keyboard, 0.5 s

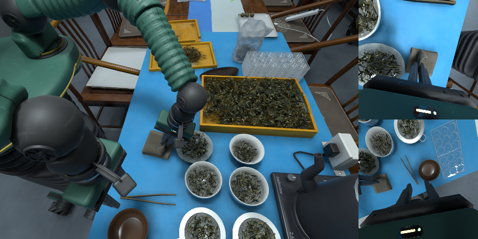R -155 429 117, 0 100 -1, -28 -1 -96, 40. L -70 563 322, -33 94 9, -90 -35 25, 7. Base. Camera 1358, -3 80 60, 100 4 0

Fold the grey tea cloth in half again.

L> d10 r15 s3 z29
